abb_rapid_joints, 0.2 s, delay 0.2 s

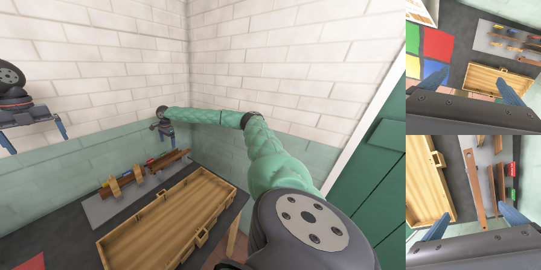R joints 87 65 -86 94 88 -91 -61, 800 -522 281, 0 0 -100, 100 0 0, 110. L joints 107 23 -90 90 -75 96 -112, 797 -30 508, 0 0 -100, 0 -100 0, 110. Torso joints 776. Base. Head -50 27. Camera 126 -80 744, 57 -68 -46, -77 -64 0
T_ROB_R: MoveAbsJ [86.5,65.3,-85.8,93.7,88.2,-90.8,-61.4], vmax, fine, tool0;
T_ROB_R: g_MoveTo 110.0;
T_ROB_L: MoveAbsJ [107.1,23.3,-89.9,90.0,-74.6,96.5,-112.4], vmax, fine, tool0;
T_ROB_L: g_MoveTo 110.0;
Set_torso [776.0];
Set_base [0.0,0.0,0.0];
Set_head [-49.9,26.8];

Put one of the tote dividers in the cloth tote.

Set_base [12.5,-30.7,-1.1];
